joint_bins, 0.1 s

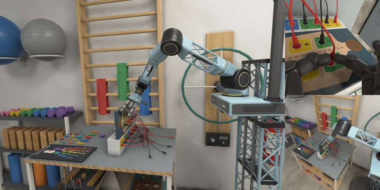R joints -27 60 -59 108 -79 -70 12, 789 -65 1055, 43 37 -82, -2 91 41, 4, tips 0 -15 157, 30 95 177, 0 12 162, -30 108 171. Torso joints 664. Camera 542 1211 1394, 10 -98 -15, -99 -10 -4

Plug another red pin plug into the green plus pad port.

128 128 128 128 128 128 128 9 128 128 128 128 128 128 128 128 128 128 128 128 128
